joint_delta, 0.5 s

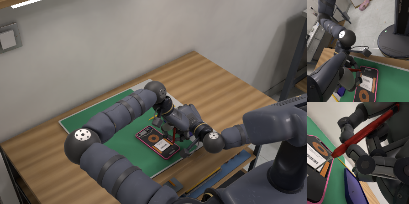R joints 65 28 -93 109 -23 -74 80, 608 -21 835, 77 -5 -64, 62 31 72, 0, tips 35 65 102, 21 42 64, 5 40 64, -10 38 59, -22 38 55. L joints 95 31 -96 95 116 -68 -58, 484 49 854, 12 13 -98, 43 89 17, 0, tips 17 -36 107, 18 -57 108, 7 -45 63, -10 -43 56, -22 -42 51. Torso joints 559. Base. Camera -283 470 1796, 69 -31 -66, -39 -92 2

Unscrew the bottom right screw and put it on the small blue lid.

Rt500500500i500500501m500500500r500500500l500500500 L493491504488504482468500t501494496i501505497m500500500r500500500l500500500
